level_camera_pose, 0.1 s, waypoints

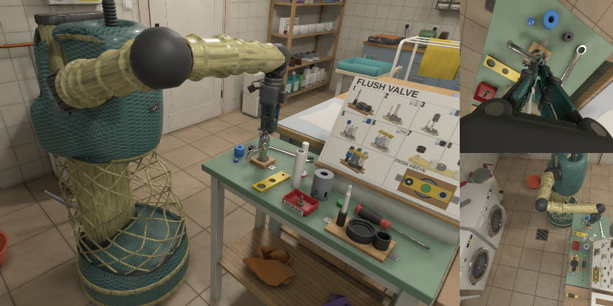R 151 429 983, 0 100 0, 53 0 85, 8. Camera 587, 2 48 88, 100 -3 0
R538607496500600500553500585008

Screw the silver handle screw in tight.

R536607495500600500594500535005
